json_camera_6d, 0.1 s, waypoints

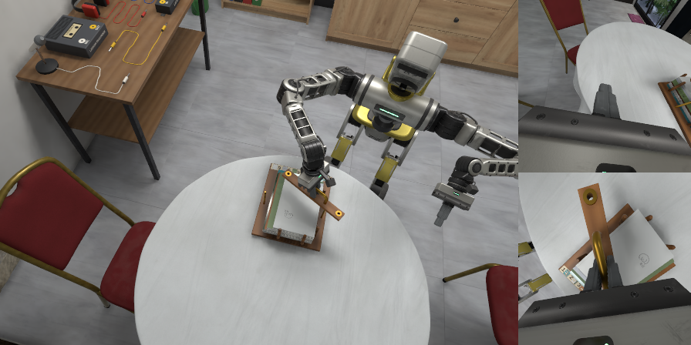R 196 71 1249, 15 66 74, -68 61 -40, 11. L 593 165 1177, -44 90 6, -87 -44 23, 0. Base. Camera 1269, 4 -51 -86
{"right": {"position": [0.196, 0.071, 1.249], "rotation": [0.716, 0.443, -0.540, -0.681, 0.612, -0.402], "gripper": 0.011}, "left": {"position": [0.593, 0.165, 1.177], "rotation": [-0.230, -0.046, -0.972, -0.868, -0.443, 0.226], "gripper": 0.000}, "base": [0.000, 0.000, 0.000]}

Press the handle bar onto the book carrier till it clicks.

{"right": {"position": [0.151, 0.067, 1.243], "rotation": [0.921, 0.162, -0.355, -0.334, 0.797, -0.503], "gripper": 0.000}, "left": {"position": [0.593, 0.165, 1.178], "rotation": [-0.229, -0.043, -0.972, -0.869, -0.442, 0.224], "gripper": 0.000}, "base": [0.000, 0.000, 0.001]}
